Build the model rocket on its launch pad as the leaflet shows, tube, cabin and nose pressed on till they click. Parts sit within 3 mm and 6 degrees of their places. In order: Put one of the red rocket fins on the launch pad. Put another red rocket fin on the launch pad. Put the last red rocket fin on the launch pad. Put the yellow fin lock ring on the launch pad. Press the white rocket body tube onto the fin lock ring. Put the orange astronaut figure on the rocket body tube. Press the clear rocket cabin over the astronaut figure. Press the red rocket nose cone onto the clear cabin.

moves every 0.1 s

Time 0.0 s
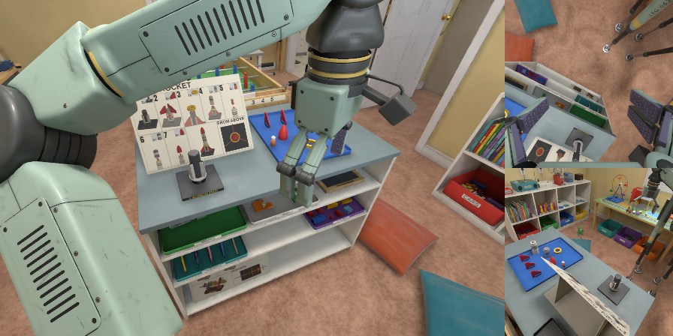C540 R525558316505600500436503423120e441533301 E474539

hold
B503498500
B510494501
B519489502
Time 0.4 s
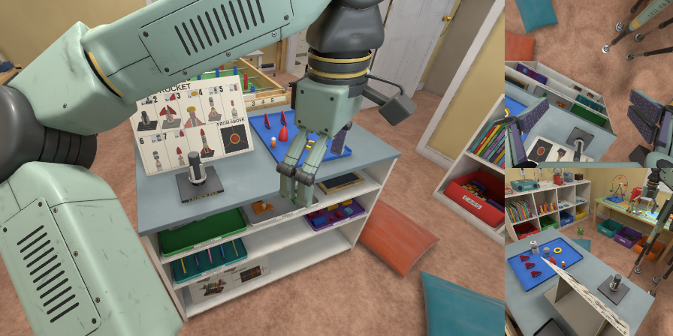C540 R525558316505600500436503423120e441533300 E474539

B529483503
B539478504
B546474505
B551470505
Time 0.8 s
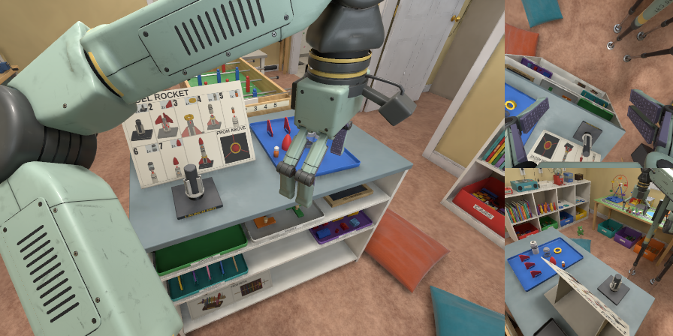C540 R525558316505600500436503423120e441533301 E474539

B556467505
B559466506
B559466506
B557467506
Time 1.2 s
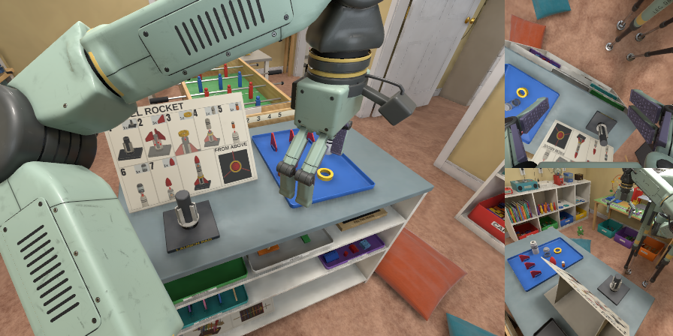C540 R525558316505600500436503423120e441533297 E474539

B553469505
B549471505
B544475504
B536479504
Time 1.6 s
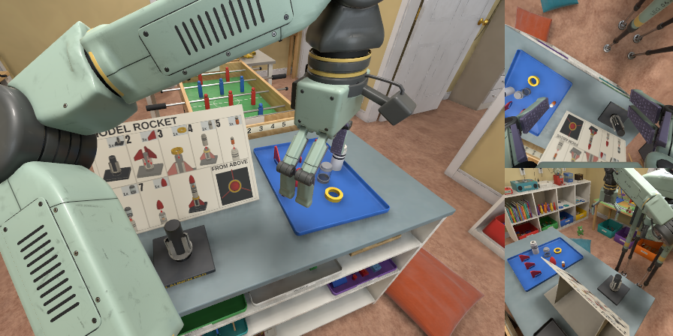C540 R525558316505600500436503423120e441533298 E474539

B527484503
B517490502
hold
B501498500
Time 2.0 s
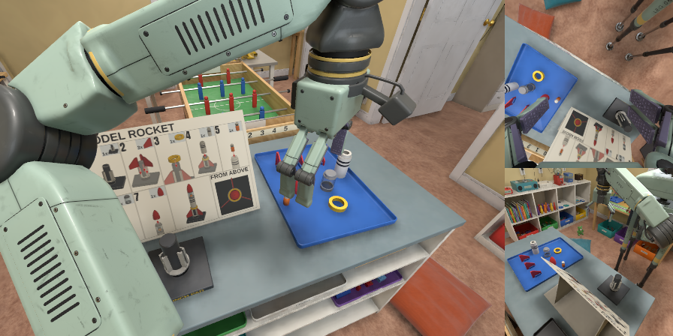C540 R525558316505600500436503423120e441533300 E474539

B500495501
B501489502
B502484503
B502480503
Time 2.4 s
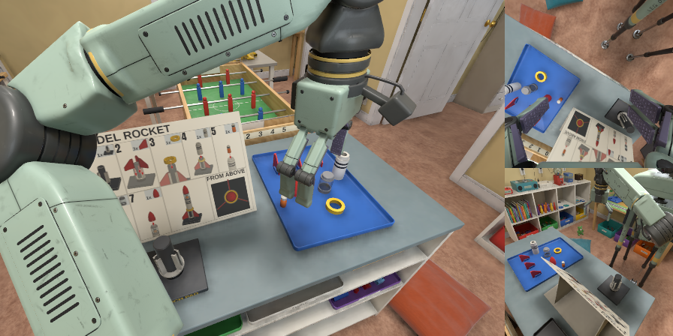C540 R525558316505600500436503423120e440533300 E474539

B503477504
B503473505
B504469506
B504465507
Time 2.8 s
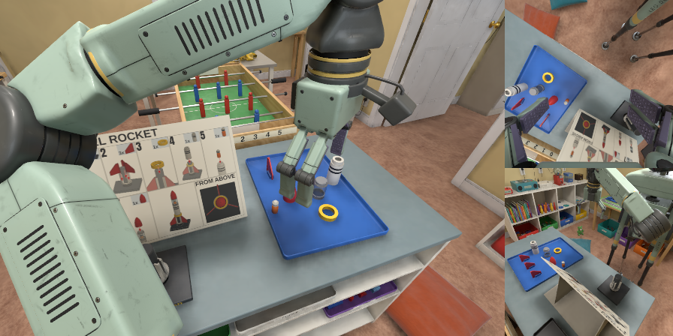C540 R525558316505600500436503423120e440533300 E474539

B504462507
B504461507
B504460507
B505457508
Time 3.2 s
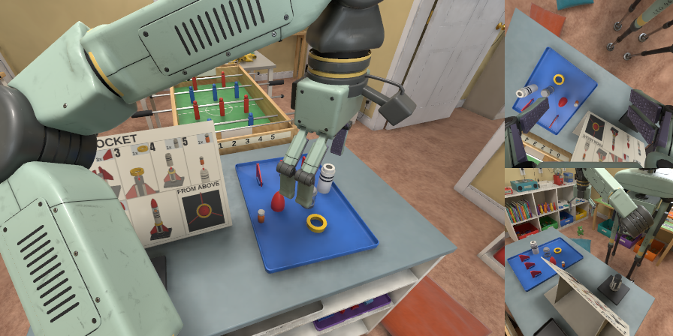C540 R525558316505600500436503423120e441533301 E474539

B505456508
B505456509
B504457509
B504456508
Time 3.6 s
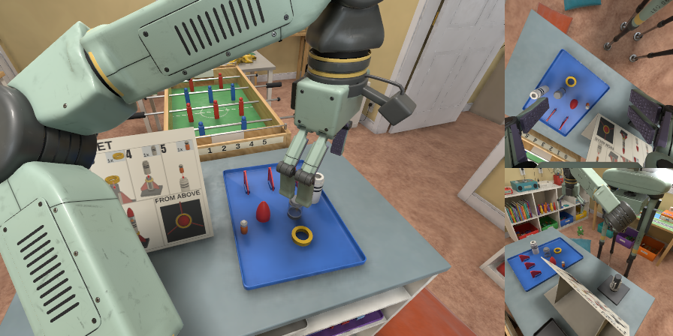C540 R525558316505600500436503423120e439533300 E474539

B504457507
B505457508
B505460508
B504462507
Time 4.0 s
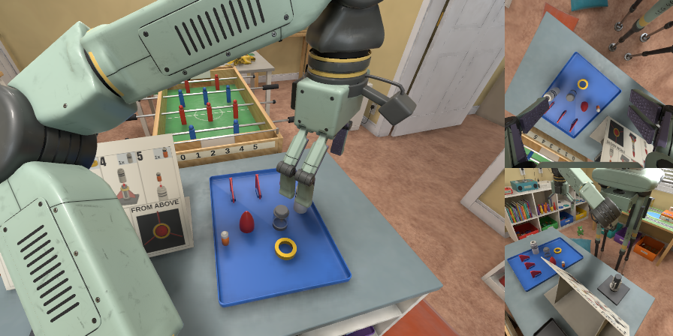C540 R525558316505600500436503423120e440533300 E474539

B504465506
B503468506
B503472506
B502475505
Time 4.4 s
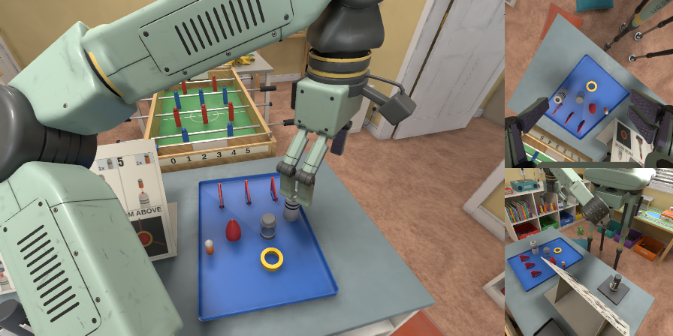C540 R525558316505600500436503423120e440533300 E474539

B502479504
B502483503
B502488502
B501493501
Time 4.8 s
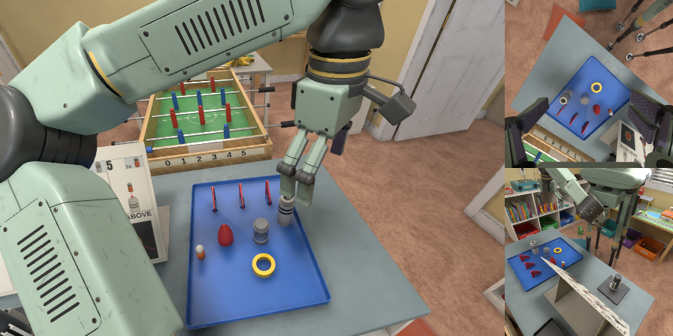C540 R525558316505600500436503423120e441533300 E474539

hold
hold
hold
hold
hold
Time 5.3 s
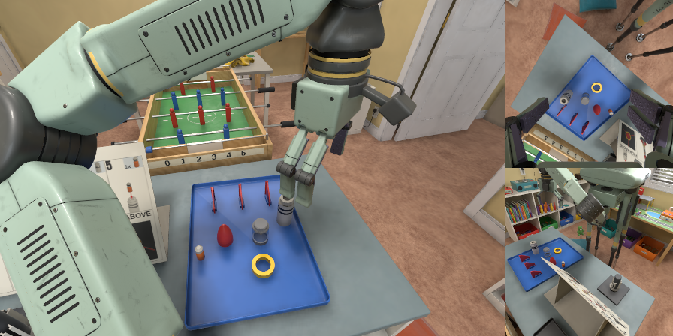C540 R525558316505600500436503423120e441533301 E474539

E509502
E533506
E564512
E590517
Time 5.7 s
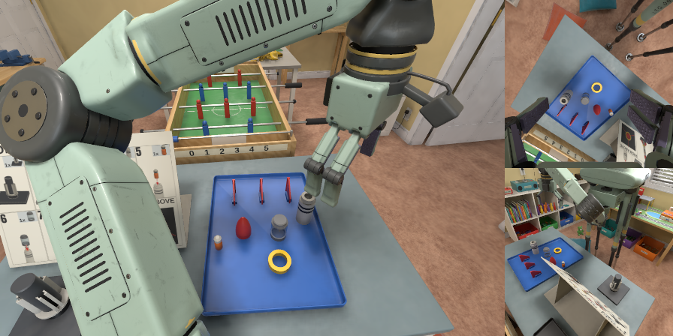C541 R535558313505600499428503430120e449533307 E480541

E599519
E586517
E554511
hold
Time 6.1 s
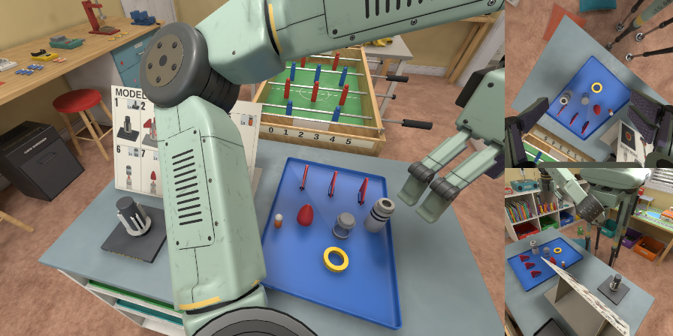C545 R564556295504600498407503462120e483531321 E502545

hold
hold
hold
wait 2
R496507512500503500460
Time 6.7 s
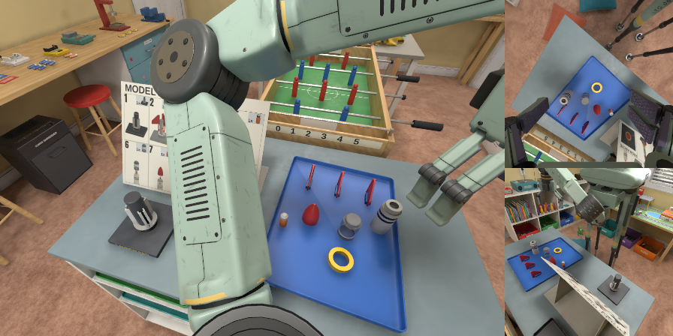C545 R565556294504600498407503464120e484531321 E503545

R492515525501507500460
R489521537501510500460
R488524542501512501460e482523507
R487525544501513501460e477515500
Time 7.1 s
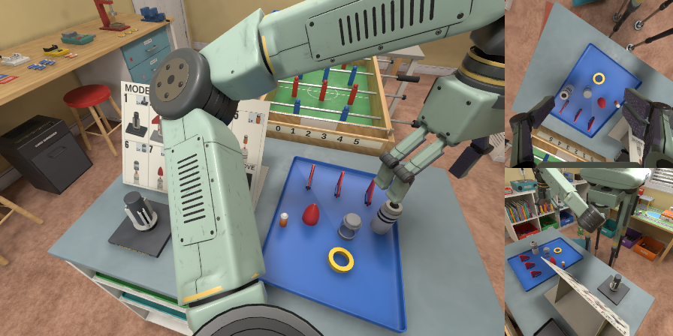C545 R561564307504600498403503477103e479541325 E503545

R486526546501513501460e473508495
R486526546501513501460e477510497
R486526546501513501460e480507496
R486526546501513500461e484511498
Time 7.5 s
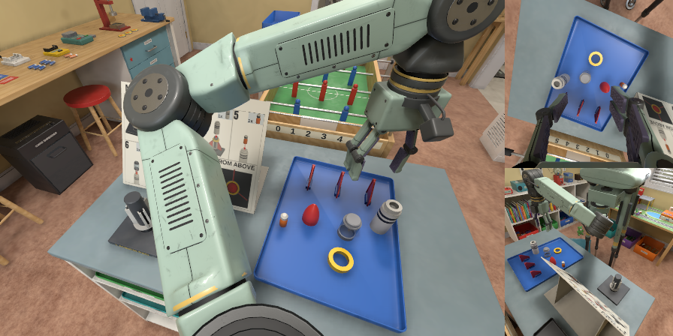C545 R555576327502600498400502497066e469545324 E503545

R486526545502513500500e485509497
R486526546502513501500e489507498
R486526546502513501500e493511501
R487526546501512500500e495515503
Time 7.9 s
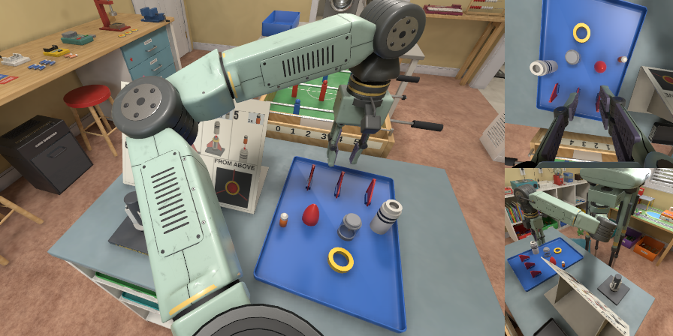C545 R549587346501600499401501516036e465550324 E503545

R487527546501512500500e498506501
R488527540501511501500e499504501
R490527533502510501500e500510503
R494526522502507500500
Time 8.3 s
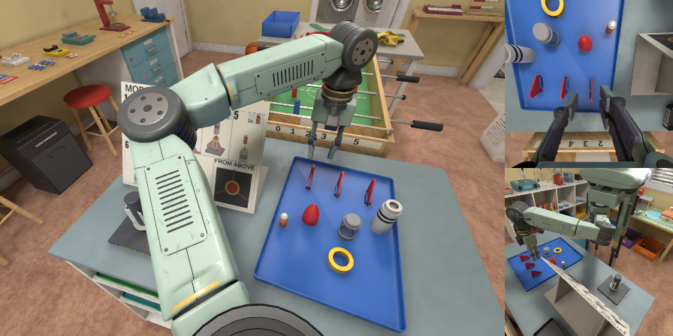C545 R544598363500600499405500532036e464554325 E503545

R497522512
R499512505501501500500
hold
hold
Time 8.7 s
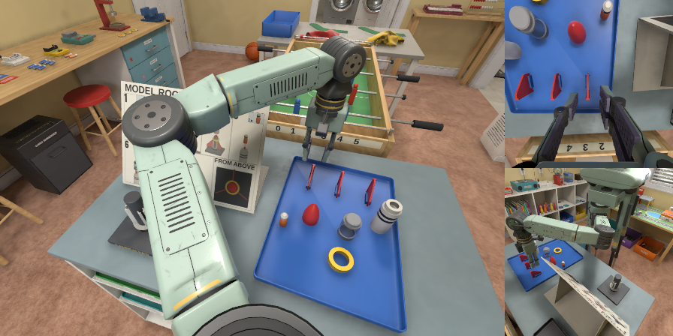C545 R543604367500600500406500535036e464557326 E503545

hold
hold
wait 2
R500513499
R501527498
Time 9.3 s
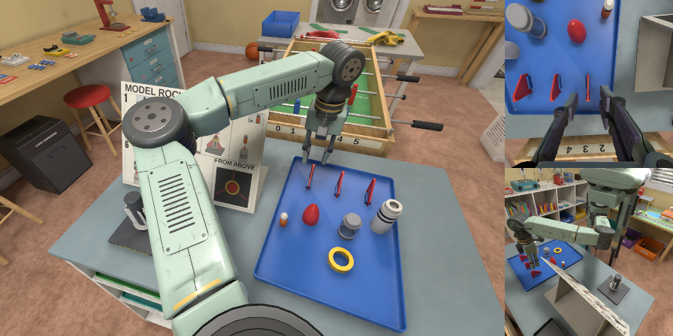C545 R543608366500600500406500535036e464558326 E503545

R501536498
R501538499499499500485
R500532499
R501527499
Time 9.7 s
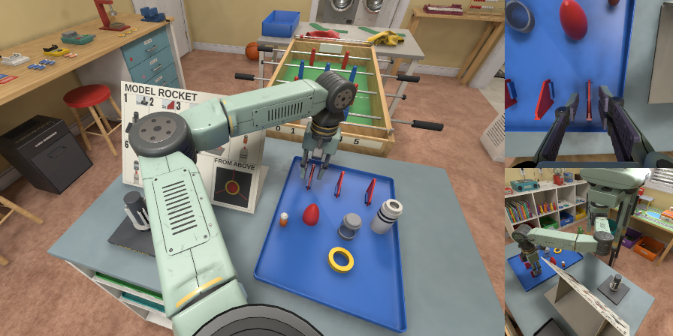C545 R544623366500600499406500534030e463565327 E503545

R500522500
R500517500
R500510500
hold
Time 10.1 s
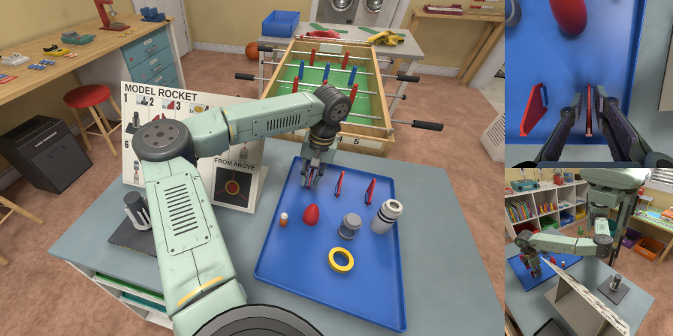C545 R544629366500600499406500534021e462569327 E503545

hold
R500499500500500500479
hold
hold
hold
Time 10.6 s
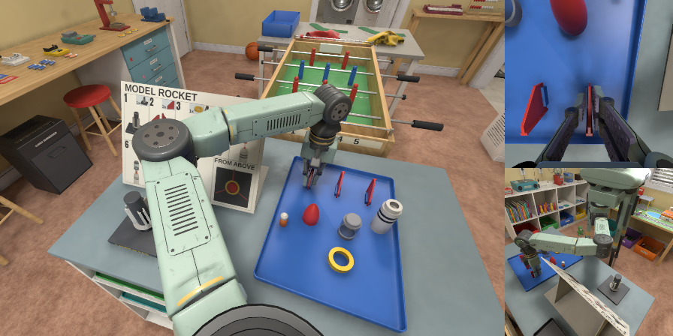C545 R544628366500600499406500534008e462569327 E503545

hold
hold
hold
hold
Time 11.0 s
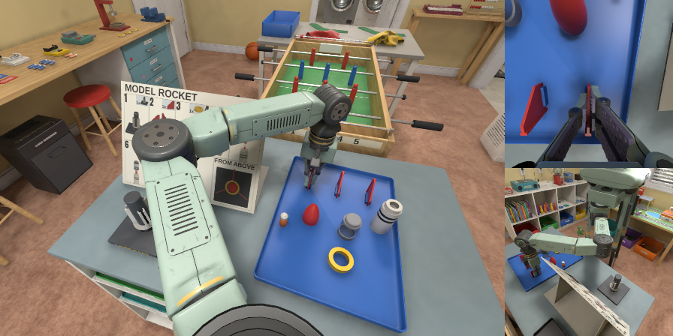C545 R544628366500600499406500534003e462569327 E503545

hold
hold
R500488499
R500476499500498500500
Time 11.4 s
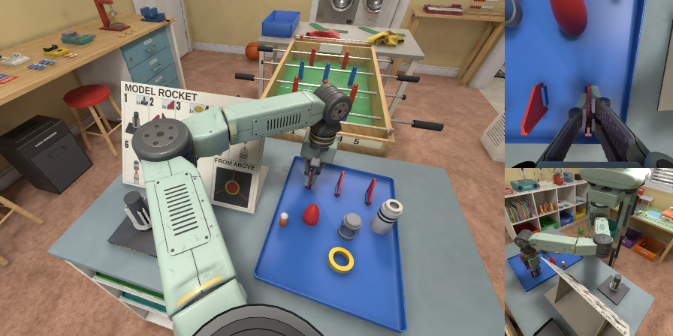C545 R544628366500600499406500534003e462568327 E503545

R500467500501490500500
R499466500500481500500
R497466497500473500500
R493467492500467500500
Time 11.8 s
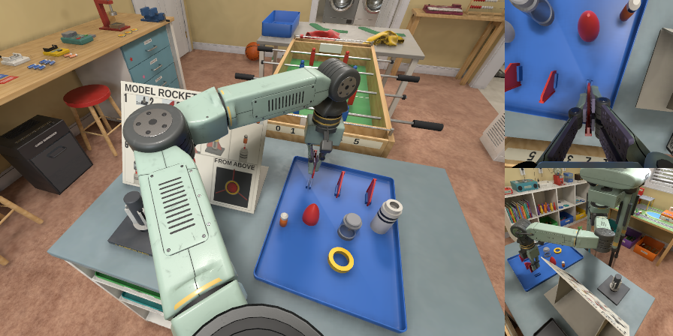C545 R543612365500600500400500509003e462560325 E503545

R486474483500466500500
R479481476500466500500
R475489474499466500500
R474494475499466500500
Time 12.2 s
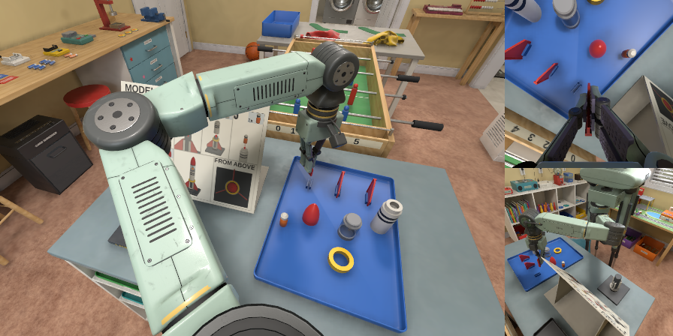C545 R537604358500600501406500466003e454552318 E503545

R471497477499465500500
R468497479500466500500
R461496481500465500500
R457496482499466500500
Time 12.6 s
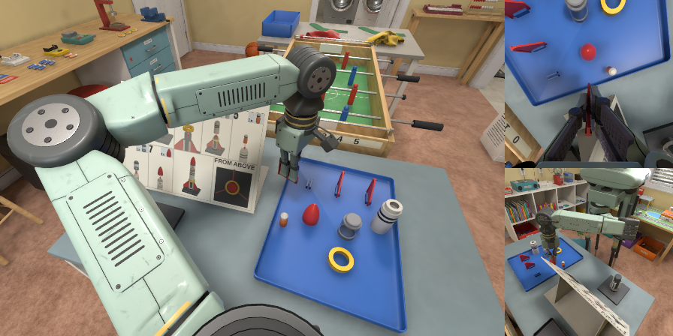C545 R521602347500600501440501420003e441547306 E503545

R453496483499467500500
R449495484500467500500
R447494486500468500500e469506456
R448494488499469500500e472512459
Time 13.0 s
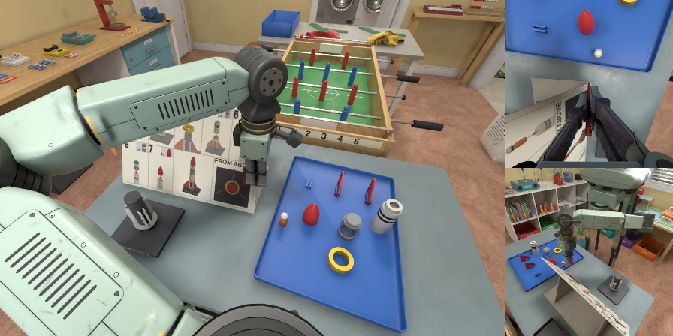C545 R500600340500600501485501401003e427546287 E503545

R448496490499468500500
R447495492500466501500
R449495495500466501500
R451495497500465500500
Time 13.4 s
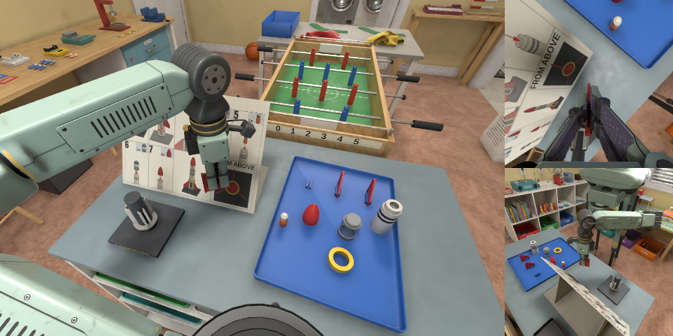C545 R478598337500600501533501406003e419547268 E503545

R455496500500466500500
R456495504500466500500
R459496507500467501500
R461497509500467501500
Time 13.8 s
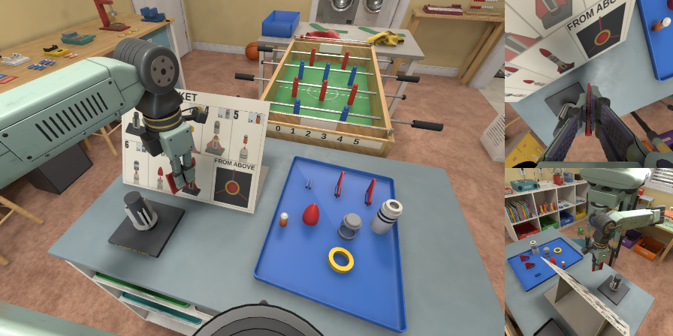C545 R459596338500600500575500434003e418544258 E503545

R467497509501472501500e497506496
R472497510501476500500e496511501
R480499509500482500500e498505502
R486499506500488500500
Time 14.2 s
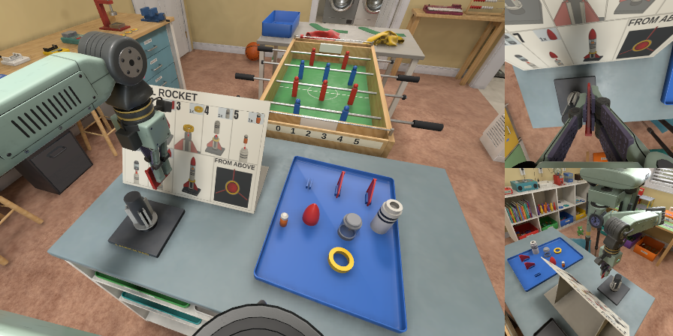C545 R448595342500600501593500463003e417546257 E503545

R493499503500494501500
hold
hold
hold
